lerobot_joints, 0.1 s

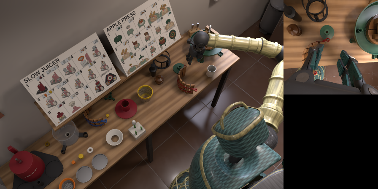R joints 102 62 89 114 -90 -92 63, 700 -312 960, 16 -3 -99, -18 -98 0, 52. Torso joints 527. Base. Camera -47 446 2323, 45 -22 -87, -52 -85 -5
{"j1.pos": 101.6, "j2.pos": 61.5, "j3.pos": 89.1, "j4.pos": 113.7, "j5.pos": -89.6, "j6.pos": -92.0, "j7.pos": 62.5, "grip.pos": 47, "t1.pos": 527.4, "forward.pos": 0.0, "left.pos": 0.0, "turn_left.pos": 0.0}

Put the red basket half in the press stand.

{"j1.pos": 101.8, "j2.pos": 57.1, "j3.pos": 88.0, "j4.pos": 113.6, "j5.pos": -85.8, "j6.pos": -92.4, "j7.pos": 69.1, "grip.pos": 47, "t1.pos": 523.5, "forward.pos": 0.0, "left.pos": 0.0, "turn_left.pos": 0.0}
